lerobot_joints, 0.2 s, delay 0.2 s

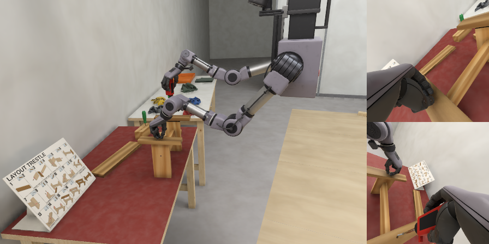R joints 66 -15 55 17 -86 -43, 731 -42 442, 16 -1 -99, 54 84 8, 31, tips -8 19 121, 22 61 123, 5 70 124, -14 77 122, -32 65 110. L joints 33 1 81 3 -78 -3, 653 268 255, 0 -1 -100, -100 5 0, 3, tips 15 -38 124, 21 -56 125, 5 -56 125, -11 -40 66, -27 -38 60. Torso joints 578. Base. Camera -29 1371 801, 41 -85 -34, -91 -42 -6
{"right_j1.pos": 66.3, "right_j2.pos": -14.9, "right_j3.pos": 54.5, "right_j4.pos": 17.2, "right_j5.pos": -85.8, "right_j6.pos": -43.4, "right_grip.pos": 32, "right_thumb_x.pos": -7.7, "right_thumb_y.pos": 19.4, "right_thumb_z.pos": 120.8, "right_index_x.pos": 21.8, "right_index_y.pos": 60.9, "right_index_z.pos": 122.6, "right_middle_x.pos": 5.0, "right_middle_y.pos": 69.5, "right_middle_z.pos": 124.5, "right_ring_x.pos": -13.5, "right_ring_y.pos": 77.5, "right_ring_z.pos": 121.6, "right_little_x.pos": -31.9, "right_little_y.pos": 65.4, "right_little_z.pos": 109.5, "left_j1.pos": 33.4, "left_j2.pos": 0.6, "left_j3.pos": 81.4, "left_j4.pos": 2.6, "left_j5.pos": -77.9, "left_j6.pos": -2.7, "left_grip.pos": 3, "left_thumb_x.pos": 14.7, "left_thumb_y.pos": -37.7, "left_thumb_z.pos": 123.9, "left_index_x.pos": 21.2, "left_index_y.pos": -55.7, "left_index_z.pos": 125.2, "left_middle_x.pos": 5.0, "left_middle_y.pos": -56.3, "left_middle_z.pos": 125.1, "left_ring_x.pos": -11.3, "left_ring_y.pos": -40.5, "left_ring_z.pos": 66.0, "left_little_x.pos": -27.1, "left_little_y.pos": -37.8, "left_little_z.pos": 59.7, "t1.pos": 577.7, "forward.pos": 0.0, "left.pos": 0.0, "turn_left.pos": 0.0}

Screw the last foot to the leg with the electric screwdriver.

{"right_j1.pos": 66.0, "right_j2.pos": -14.9, "right_j3.pos": 54.7, "right_j4.pos": 17.2, "right_j5.pos": -85.9, "right_j6.pos": -43.3, "right_grip.pos": 17, "right_thumb_x.pos": 12.3, "right_thumb_y.pos": 67.4, "right_thumb_z.pos": 104.8, "right_index_x.pos": 19.8, "right_index_y.pos": 39.8, "right_index_z.pos": 112.3, "right_middle_x.pos": 5.0, "right_middle_y.pos": 54.7, "right_middle_z.pos": 119.5, "right_ring_x.pos": -10.5, "right_ring_y.pos": 70.7, "right_ring_z.pos": 120.7, "right_little_x.pos": -25.9, "right_little_y.pos": 66.4, "right_little_z.pos": 109.6, "left_j1.pos": 33.3, "left_j2.pos": 0.5, "left_j3.pos": 81.5, "left_j4.pos": 2.6, "left_j5.pos": -77.9, "left_j6.pos": -2.7, "left_grip.pos": 4, "left_thumb_x.pos": 14.6, "left_thumb_y.pos": -37.7, "left_thumb_z.pos": 123.9, "left_index_x.pos": 21.2, "left_index_y.pos": -57.1, "left_index_z.pos": 124.9, "left_middle_x.pos": 5.0, "left_middle_y.pos": -56.4, "left_middle_z.pos": 125.4, "left_ring_x.pos": -11.4, "left_ring_y.pos": -40.4, "left_ring_z.pos": 66.1, "left_little_x.pos": -27.1, "left_little_y.pos": -37.7, "left_little_z.pos": 59.8, "t1.pos": 577.4, "forward.pos": 0.2, "left.pos": 0.1, "turn_left.pos": 0.0}
